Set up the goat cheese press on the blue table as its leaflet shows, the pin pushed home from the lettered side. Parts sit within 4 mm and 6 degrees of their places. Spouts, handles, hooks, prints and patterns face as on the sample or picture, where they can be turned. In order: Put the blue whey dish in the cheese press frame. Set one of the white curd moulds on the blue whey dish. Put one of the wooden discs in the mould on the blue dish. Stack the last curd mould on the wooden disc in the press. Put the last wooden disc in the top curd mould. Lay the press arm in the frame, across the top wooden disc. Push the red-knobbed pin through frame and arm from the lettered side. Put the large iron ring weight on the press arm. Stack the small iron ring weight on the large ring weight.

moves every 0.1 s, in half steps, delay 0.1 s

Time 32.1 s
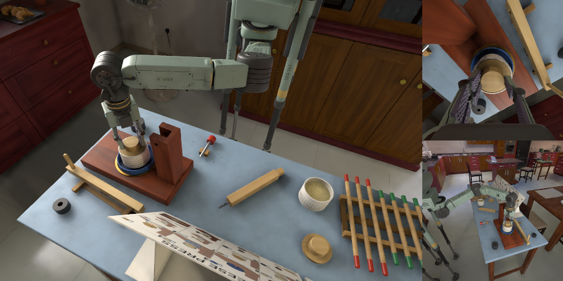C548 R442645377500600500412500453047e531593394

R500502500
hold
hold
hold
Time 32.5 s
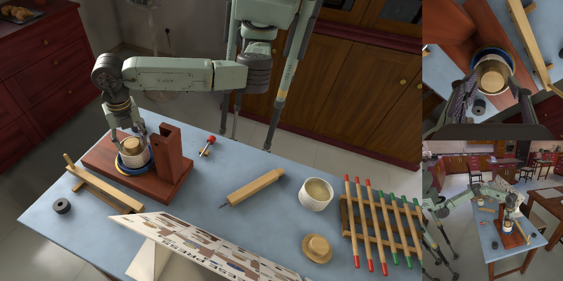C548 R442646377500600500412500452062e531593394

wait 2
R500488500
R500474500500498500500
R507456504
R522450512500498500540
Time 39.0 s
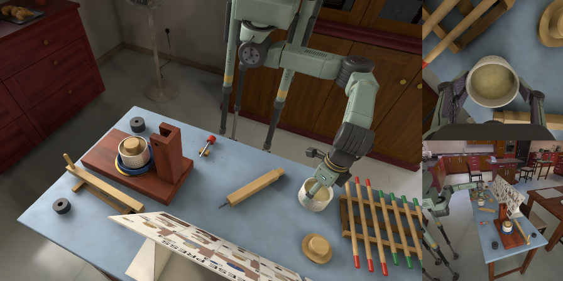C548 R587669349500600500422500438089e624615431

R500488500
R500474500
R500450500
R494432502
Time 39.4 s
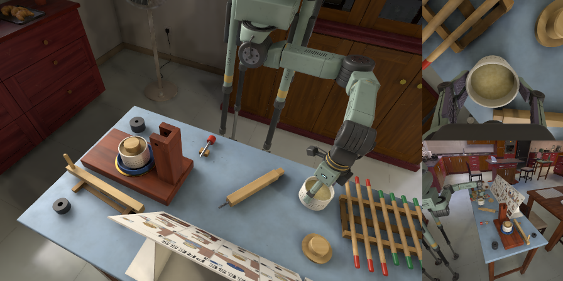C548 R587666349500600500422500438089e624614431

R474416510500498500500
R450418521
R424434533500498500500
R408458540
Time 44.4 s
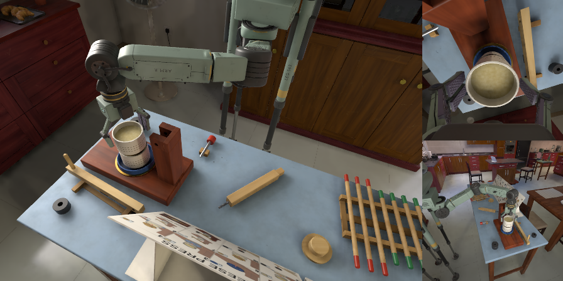C548 R442638378500600501427501431103e529590396

R500450500500498500500
R504432499
R520418490
R542414479498498501466
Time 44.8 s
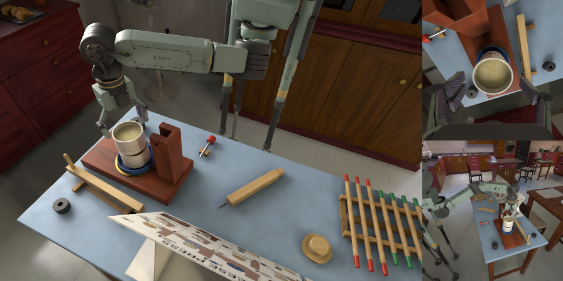C548 R442626377500600501428501431103e528586398

R569436467
R591458454
R600478449
R604490448502498499500
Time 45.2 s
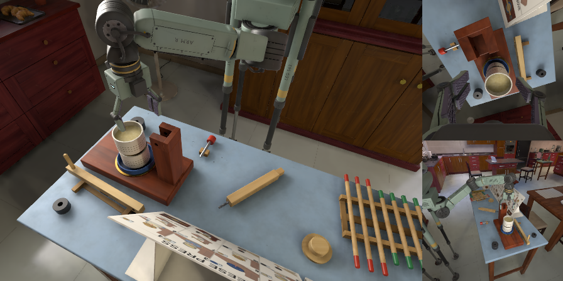C548 R458614369499600500429499430087e537580399

R604500448
R602510449499498498500
R602522451499498498500
R600530451
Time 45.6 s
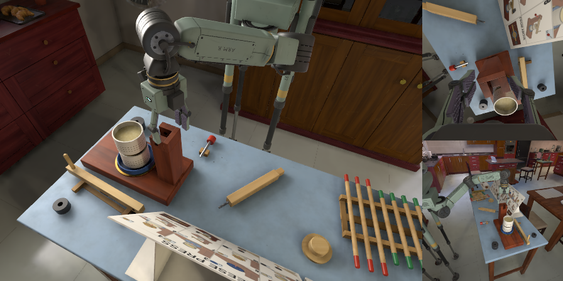C548 R480614359500600500430500429069e554580398

R596536451500498500500
R596538451e567516509
R596538452
R598540452499498498500
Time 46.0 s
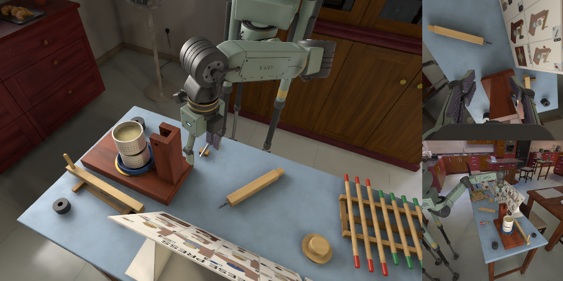C548 R500622348499600500430500428069e570584399

R598540452
R596540452
R598538452500498500500
R596538452
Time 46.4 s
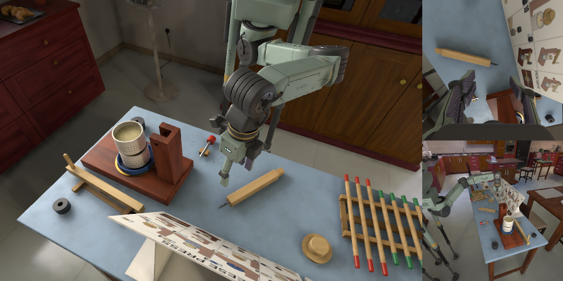C548 R521630338500600500431500428069e581589401

R596540452
R595540453499498498500
R596540452
R598538452
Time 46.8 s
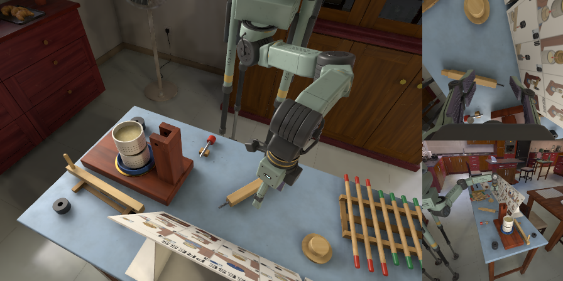C548 R542639328500600501432500427069e589595403

R596538452500498500500
R600540451
R595540453498498501500
R593540454498498499500
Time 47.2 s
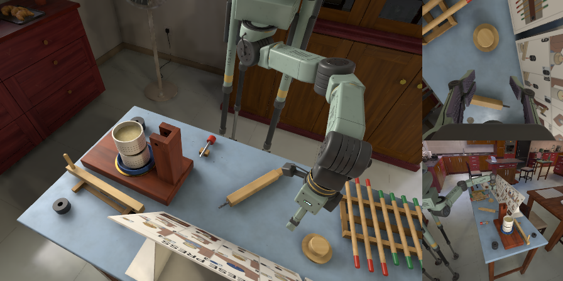C548 R563647318499600501433500426069e591600402

R574548461
R554554471
R526548484
R510534493498498499500
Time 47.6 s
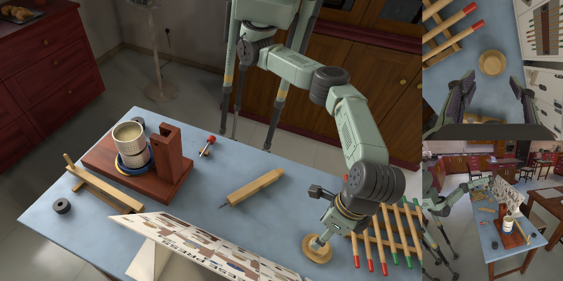C548 R577657311499600501433500426069e589606400

R501518498
hold
hold
hold
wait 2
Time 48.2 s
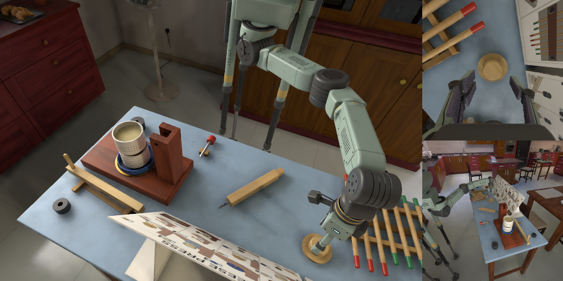C548 R578661310500600500434500425069e589609400

R498498501
hold
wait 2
R501510498
R505522494
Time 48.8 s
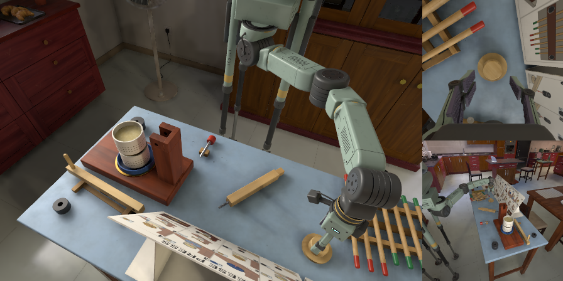C548 R577660310500600500434500425069e589608400

R507534494
R507540494
R503538497
R502528499
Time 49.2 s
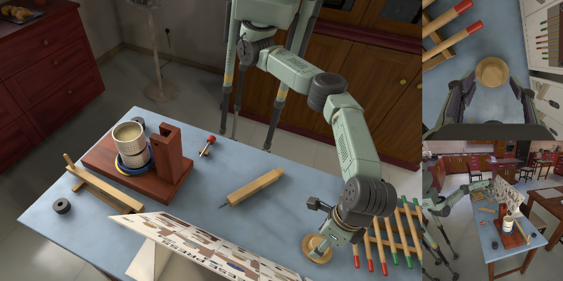C548 R579668309500600500434500425069e589612399

R500514500500500500500
hold
hold
R500500500500500500469
hold
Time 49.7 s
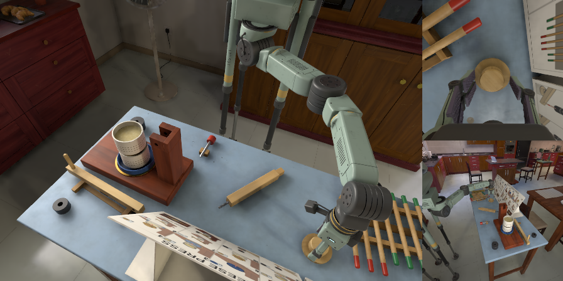C548 R579670309500600500434500425069e589614399

hold
hold
hold
hold
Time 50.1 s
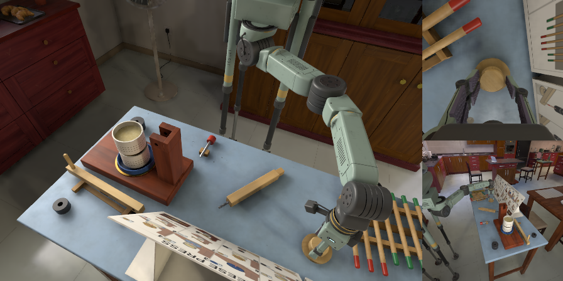C548 R579670309500600500434500425049e589614399

hold
hold
hold
hold
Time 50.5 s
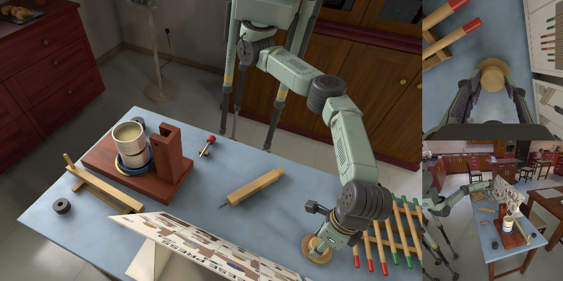C548 R579670309500600500434500425047e589614399

R500488500
R500474500
R500456500
R496440501
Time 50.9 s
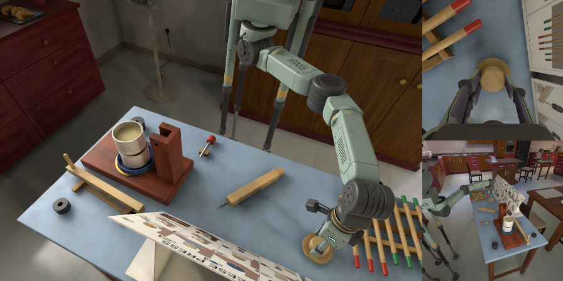C548 R579668309500600500434500425047e589612399

R483424507500498500500
R465418517
R444426529500498500500
R427438536
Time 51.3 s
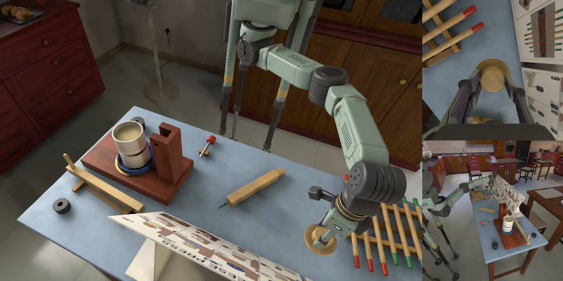C548 R575653311500600500435500424047e588605400

R416446542502498499500
R413452543
R411454543501498502500
R411454543
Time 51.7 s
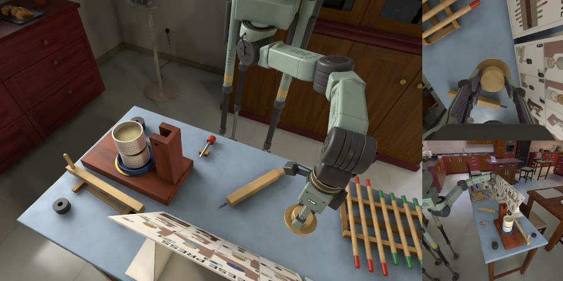C548 R558641319501600500436500424047e589598402

R413452543502498501500
R411452543
R411454543
R413454543501498502500
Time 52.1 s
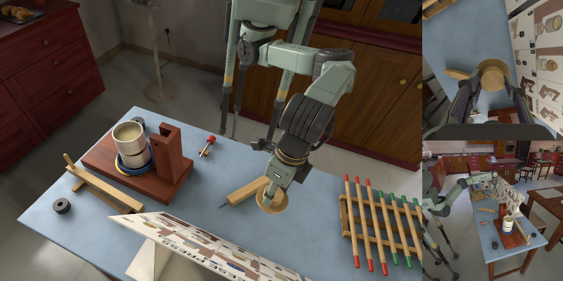C548 R540631328500600500437500423047e586592402

R413452543
R414454542500498500500
R411452543500498500500
R411452543
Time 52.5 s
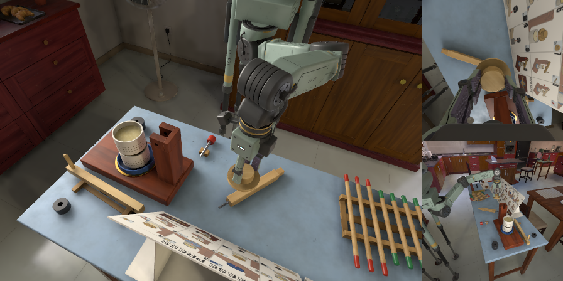C548 R521621337500600500438500422047e579586402

R413452543
R414456542502498499500
R413454543
R413454543500498500500
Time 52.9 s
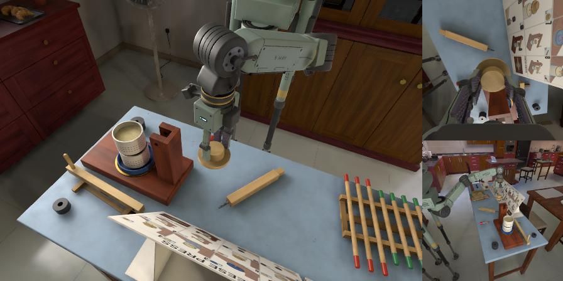C548 R503612347500600500438500421047e568580401

R424458537
R440466528
R456476521
R471486515
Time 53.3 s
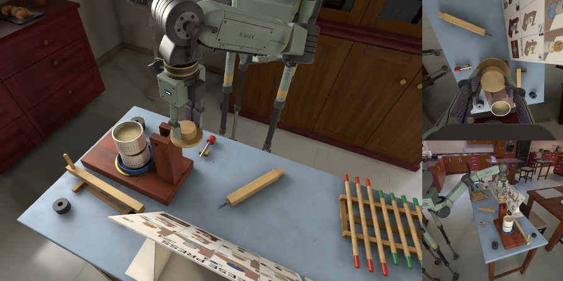C548 R486603354500600500439500421047e556576401

R487494506
hold
hold
hold
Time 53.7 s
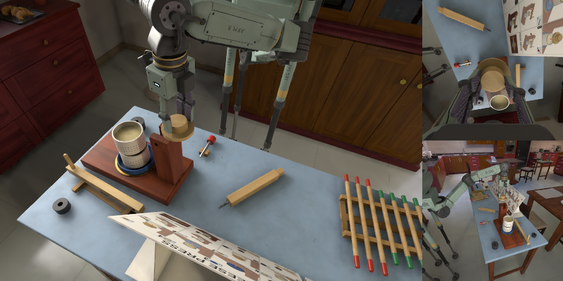C548 R482601356500600500439500421047e553575401

R500498500
R500498500500498500500 B500499500
B500495500
B501488500
B502479500
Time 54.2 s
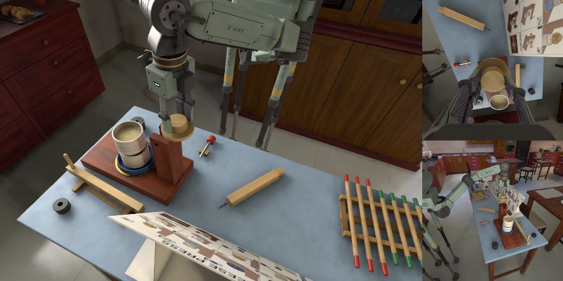C548 R482601357500600500440500420047e552575402

B503472500
B504466500
B504463500
R500500500 B504461500
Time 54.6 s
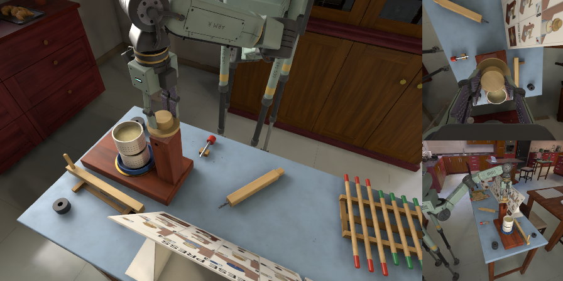C548 R472601360500600500440500420047e542575405

B503463499
B503467499
B503472500
B502479500
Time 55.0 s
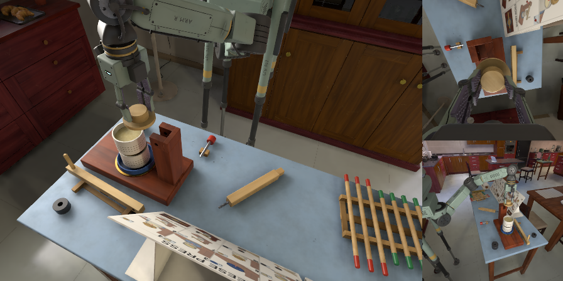C548 R456601365500600500440500420047e526575410

B501486500
hold
hold
hold
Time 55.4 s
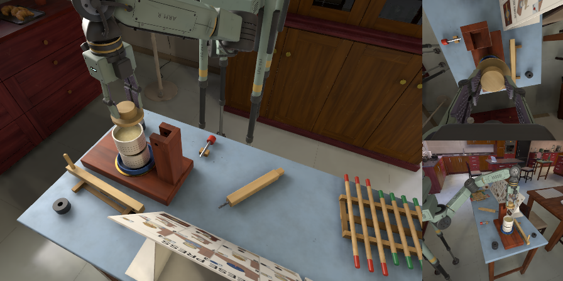C548 R450601368500600500440500420047e520575412

hold
hold
hold
hold
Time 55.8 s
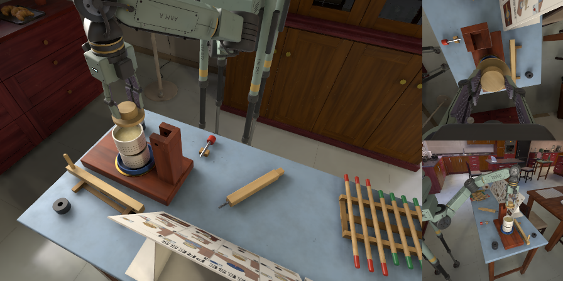C548 R450601367500600500440500420047e520575412

R495506506
R491514511
R484526517
R476536526
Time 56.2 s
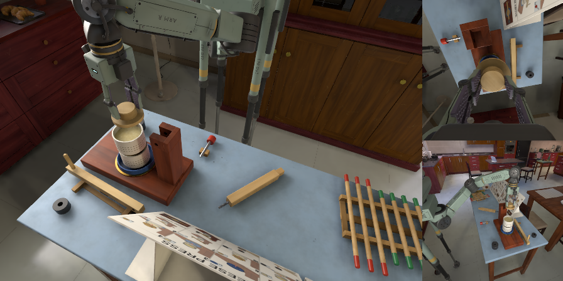C548 R449603369500600500440500420047e521575412

R469546534
R467554537500498500500
R475556528
R485552519
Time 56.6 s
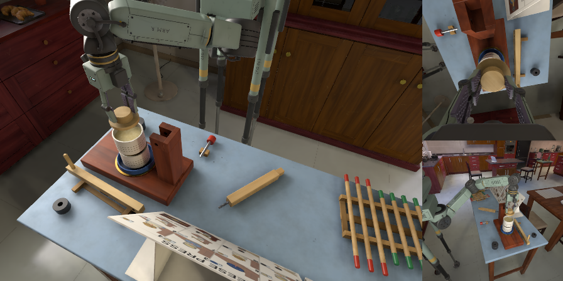C548 R443613376501600500440500420047e522578410

R494540508501500502500
R499524502
R500512500
hold
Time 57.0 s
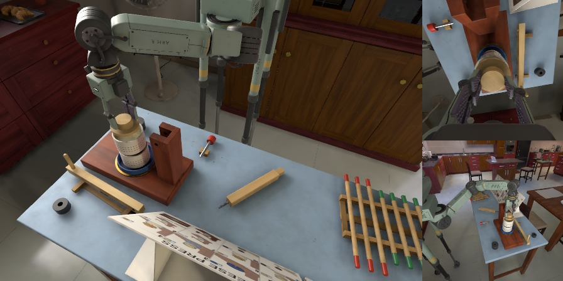C548 R441621377500600500440500420047e523581409

hold
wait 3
R502498499
hold
hold
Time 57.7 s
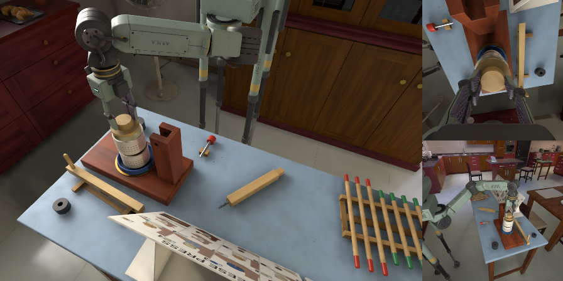C548 R441621377500600500440500420047e524582409

hold
R501508502
R502518501
R502522501
R502520501
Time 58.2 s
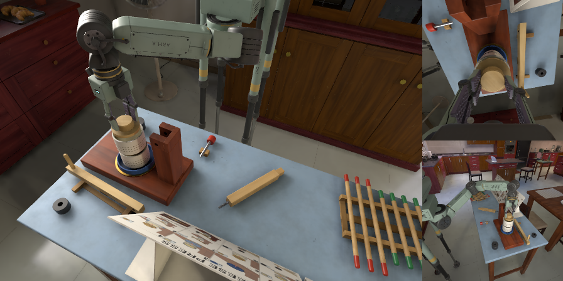C548 R442623377500600500440500420047e524582408

R500518500
R500518500
R500518500
R500516500500500500515
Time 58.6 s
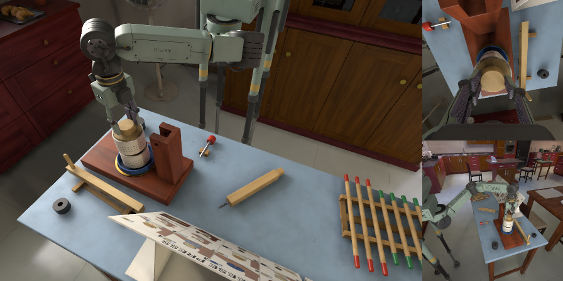C548 R442627378500600500440500420047e525584408

R500510500
hold
hold
hold
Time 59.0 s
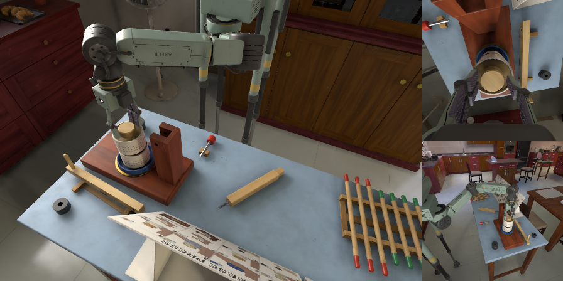C548 R442629378500600500440500420062e526585407

hold
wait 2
R500486500
R499472498500498500500
R493454496500496500500
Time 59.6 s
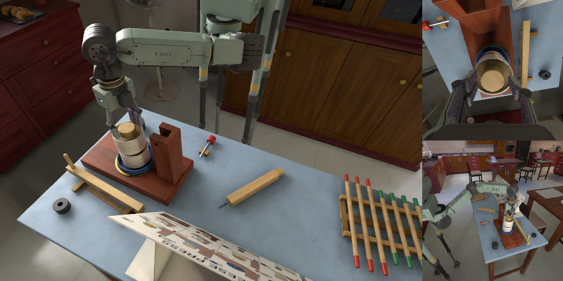C548 R442628378500600500440500420062e526585407

R482448489500496500483
R452464471499496498500
R422490450500494500500
R410522443500494500500
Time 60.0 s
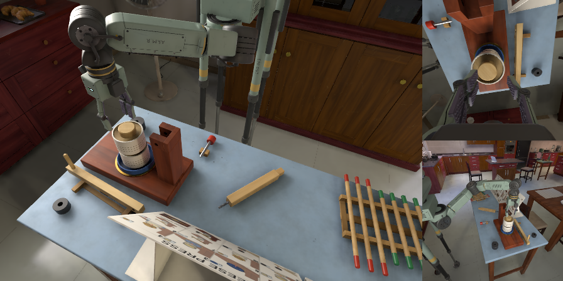C548 R437619374500600500443500418056e518581408

R415548446500494500500
R430572454498494499500
R443592463498494499500
R456602471496494501500
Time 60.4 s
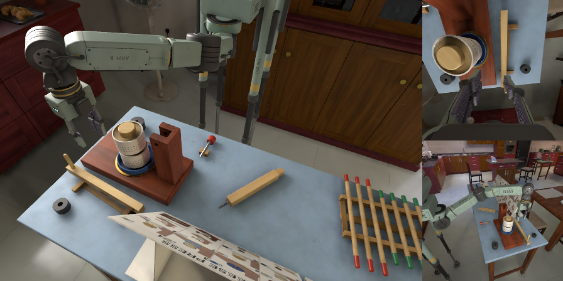C548 R420627364500600501447501415045e495588408

R464606477496494501500
R474600483498494501500
R482588489
R492560494499498502500
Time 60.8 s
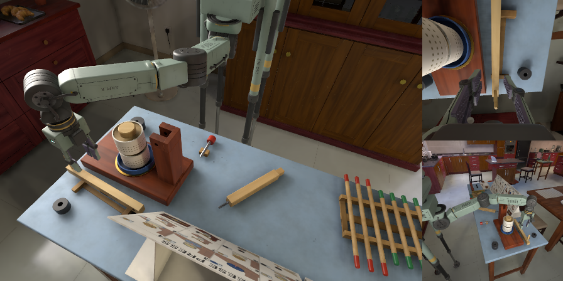C548 R412648359501600500450501413045e487599406

R498536499499498502500
R500518500
R500510500
hold
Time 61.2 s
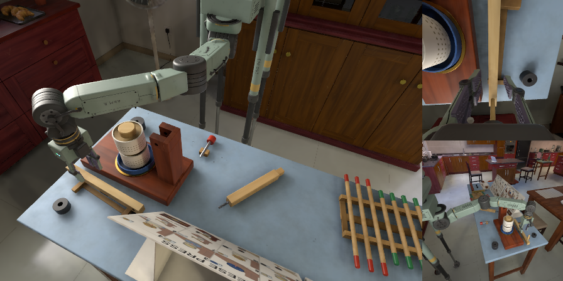C548 R411657358500600500452500412045e488604405

hold
hold
R508504493
R519512488
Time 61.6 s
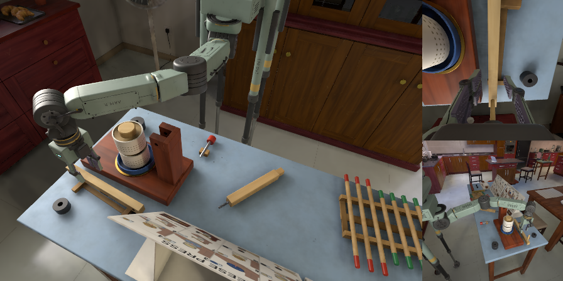C548 R411658358500600500452500413045e488604405

R535522479
R541528475
R532534480
R516540491
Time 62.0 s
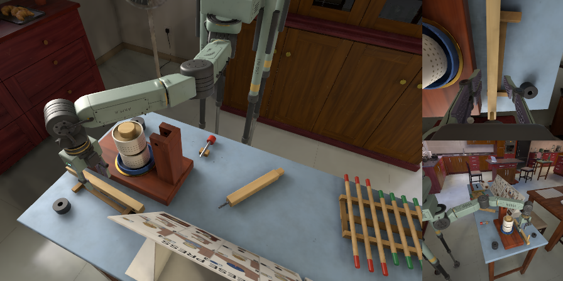C548 R418663353500600500452500412045e493605403

R505538496
R502532499
R500516500
R500506500
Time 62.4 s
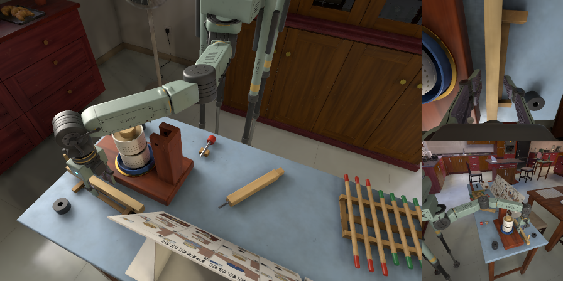C548 R420670353500600500452500413045e495609402

hold
R500500500498500501468
hold
R500498500500500500500
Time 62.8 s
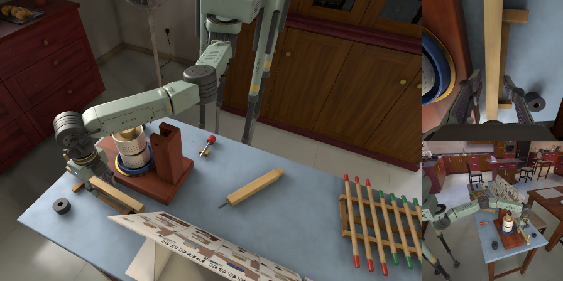C548 R420670353500600499452499413042e496609402

hold
hold
hold
hold
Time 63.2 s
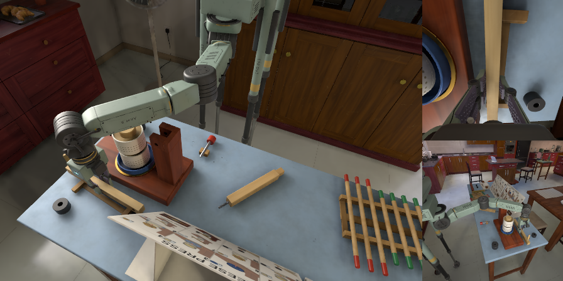C548 R420670353500600500452499413023e496609402

hold
hold
hold
R500488500
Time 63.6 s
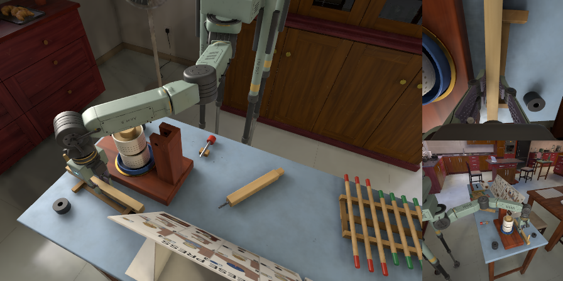C548 R420670353500600500452499413023e496609402

R500472500
R500450500
R503432503500498500500
R507412508
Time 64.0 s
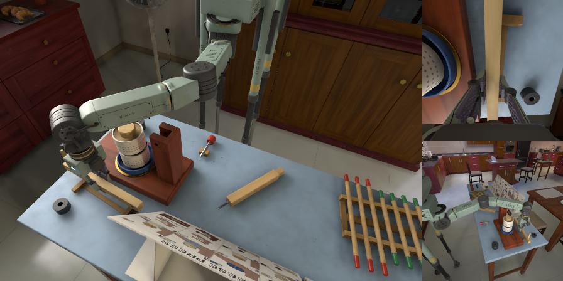C548 R420663353500600500452499412023e495607402

R513396517500498500500
R520392525500496500500
R527392534
R529394535502498499500
